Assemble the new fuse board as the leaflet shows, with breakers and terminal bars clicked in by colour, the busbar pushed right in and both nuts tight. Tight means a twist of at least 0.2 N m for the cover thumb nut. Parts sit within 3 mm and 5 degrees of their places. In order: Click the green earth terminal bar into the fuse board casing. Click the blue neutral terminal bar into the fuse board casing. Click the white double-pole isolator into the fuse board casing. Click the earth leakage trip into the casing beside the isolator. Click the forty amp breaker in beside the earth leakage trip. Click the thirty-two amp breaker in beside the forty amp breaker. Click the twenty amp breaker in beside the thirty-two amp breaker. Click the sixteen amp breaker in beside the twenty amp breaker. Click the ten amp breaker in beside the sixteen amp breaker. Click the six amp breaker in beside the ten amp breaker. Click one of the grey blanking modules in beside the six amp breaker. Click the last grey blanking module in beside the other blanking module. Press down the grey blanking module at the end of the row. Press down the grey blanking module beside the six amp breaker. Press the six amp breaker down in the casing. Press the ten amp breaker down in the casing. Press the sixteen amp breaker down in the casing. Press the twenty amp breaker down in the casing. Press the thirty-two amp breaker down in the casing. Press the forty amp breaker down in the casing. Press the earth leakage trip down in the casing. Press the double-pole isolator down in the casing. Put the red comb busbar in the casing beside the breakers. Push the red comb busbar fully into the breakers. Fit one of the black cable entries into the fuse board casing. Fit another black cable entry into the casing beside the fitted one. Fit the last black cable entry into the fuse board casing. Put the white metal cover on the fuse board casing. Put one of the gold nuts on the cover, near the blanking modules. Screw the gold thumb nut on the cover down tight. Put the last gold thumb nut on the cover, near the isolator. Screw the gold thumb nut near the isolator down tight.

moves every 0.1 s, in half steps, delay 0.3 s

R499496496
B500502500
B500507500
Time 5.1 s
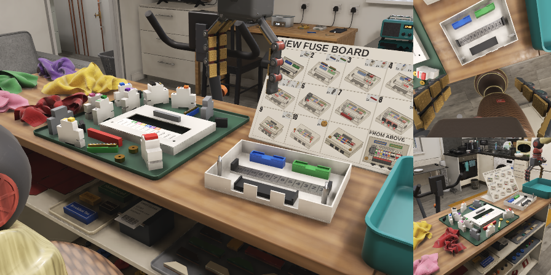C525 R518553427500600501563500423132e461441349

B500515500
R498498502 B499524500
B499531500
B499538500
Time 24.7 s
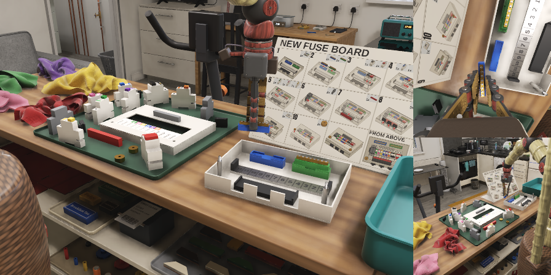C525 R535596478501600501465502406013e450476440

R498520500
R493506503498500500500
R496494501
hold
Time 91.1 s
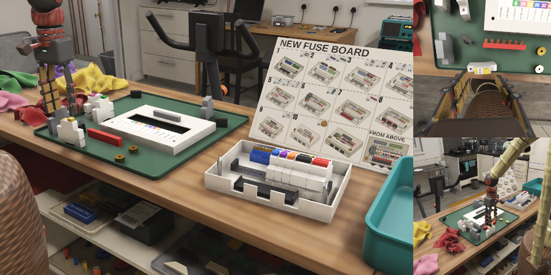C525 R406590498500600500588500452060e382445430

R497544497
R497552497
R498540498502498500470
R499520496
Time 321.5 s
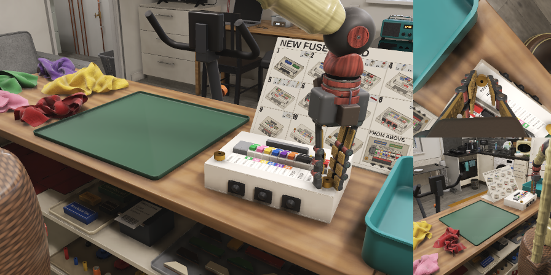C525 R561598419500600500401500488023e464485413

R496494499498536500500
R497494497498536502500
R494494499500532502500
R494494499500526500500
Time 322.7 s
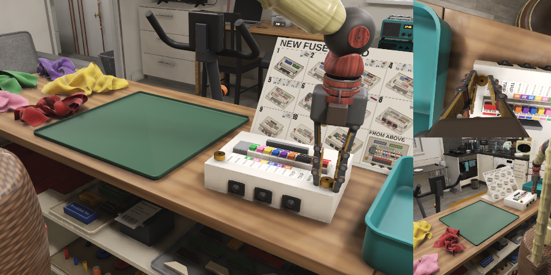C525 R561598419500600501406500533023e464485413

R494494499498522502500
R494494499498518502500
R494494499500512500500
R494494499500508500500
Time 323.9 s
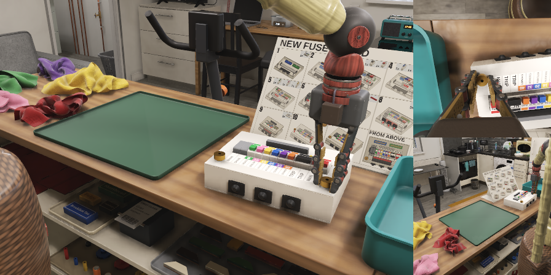C525 R561598419501600500419500559023e464485413

hold
hold
R494494499500502500513
hold
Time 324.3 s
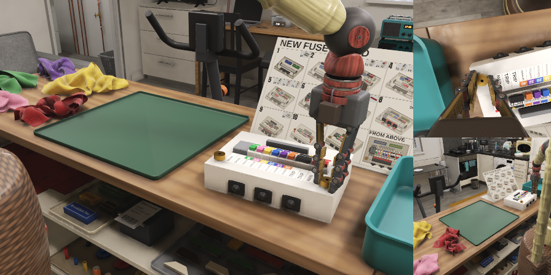C525 R561598419500600500424500566023e464485413

hold
hold
hold
hold
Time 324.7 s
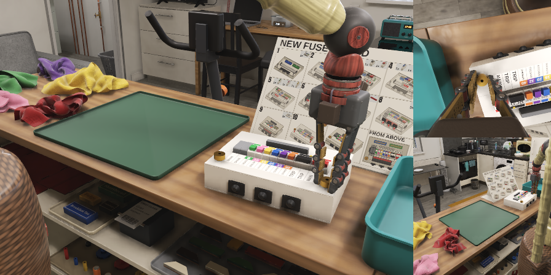C525 R561598419501600501425500566023e464485413

hold
hold
R498492502
R496470501
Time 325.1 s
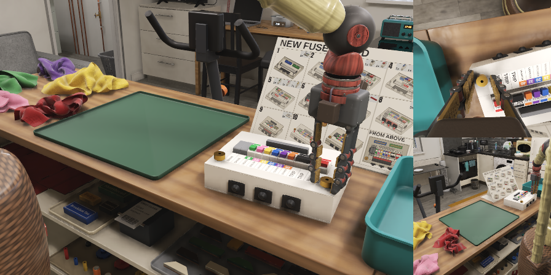C525 R561598419500600500425500566037e464485412

R494442499500498500540
R481412494500494500540
R464396486500486500540
R447392480500478500540
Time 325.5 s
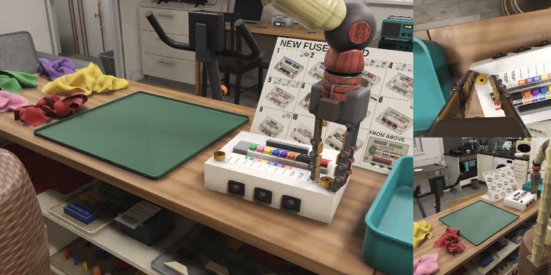C525 R561593419500600500425500566037e463483412

R436400476500472502540
R442420477500474502536
R455440482500480502500
R474468490500488502500
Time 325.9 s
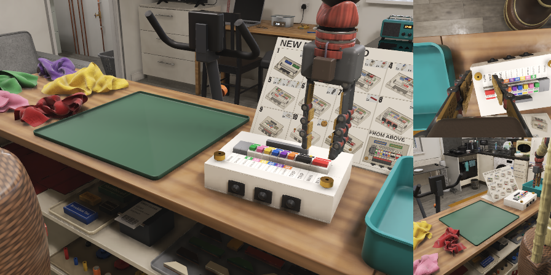C525 R552573416501600500417501555052e452469411

R491486496
hold
hold
hold
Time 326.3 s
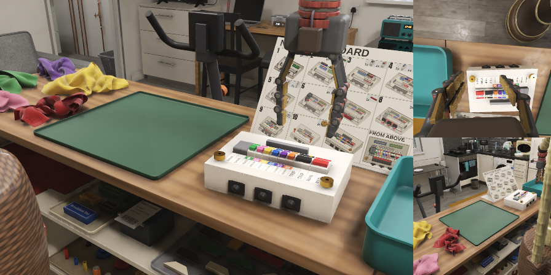C525 R546565413501600500412500547080e446463409

hold
hold
hold
hold
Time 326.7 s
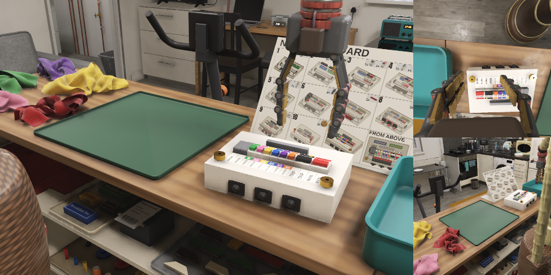C525 R546565413500600500412500547080e446463409

hold
hold
hold
hold
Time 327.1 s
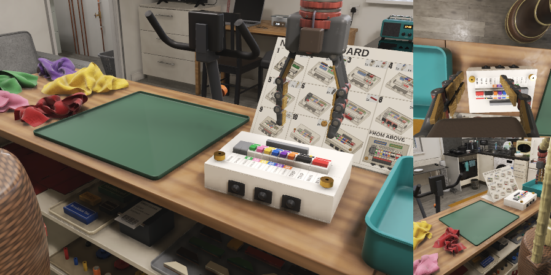C525 R546565413500600500412500547080e446463409

hold
hold
hold
hold
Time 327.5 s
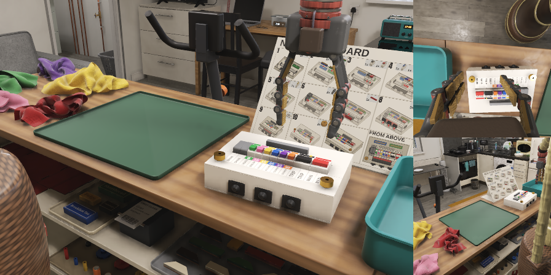C525 R546565413500600500412500547080e446463409

done
